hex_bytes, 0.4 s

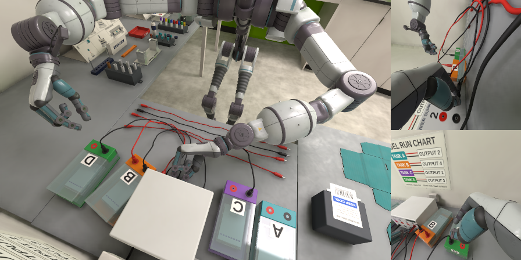R -323 421 357, 54 82 -19, -34 0 -94, 6, tips 22 40 153, 24 77 155, 9 55 93. L -32 591 254, -44 55 -72, 89 34 -28, 0, tips 21 -45 154, 24 -70 155, 9 -55 79. Base. Camera 632, 3 78 62, 100 -4 0

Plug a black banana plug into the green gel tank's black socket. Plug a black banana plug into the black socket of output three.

800800800800800800F3B80080080080080080080080080083880B7BF81880E813FFF7DC8F484C7D372A84B800800800800800800
